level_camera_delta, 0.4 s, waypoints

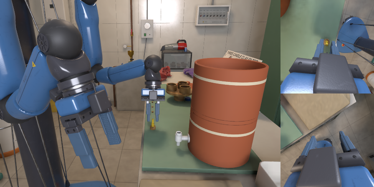R -78 234 329, 30 94 -17, -41 -3 -91, 75. L 48 360 715, -2 95 -30, -100 0 6, 24. Base. Camera 1223, 0 33 94, 100 1 0

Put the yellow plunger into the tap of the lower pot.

R500500500 L500502500500500500476 B500500500
